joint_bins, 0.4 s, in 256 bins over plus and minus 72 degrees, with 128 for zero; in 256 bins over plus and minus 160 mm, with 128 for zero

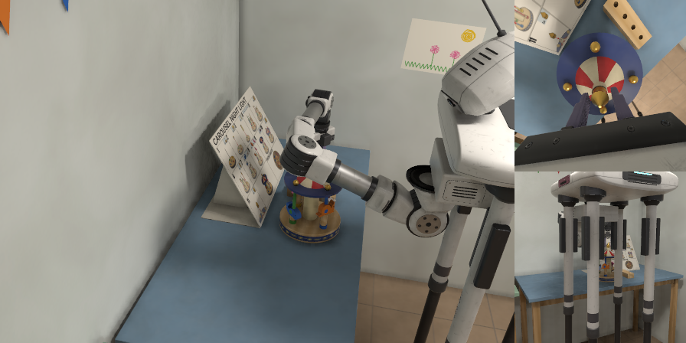R joints -6 110 85 103 70 90 -58, 562 -360 1076, 0 0 -100, -64 -77 0, 39. Torso joints 683. Base. Camera 462 1148 1912, 17 -84 -51, -98 -21 3

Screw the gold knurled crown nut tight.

128 128 128 128 128 128 49 89 128 128 128 128
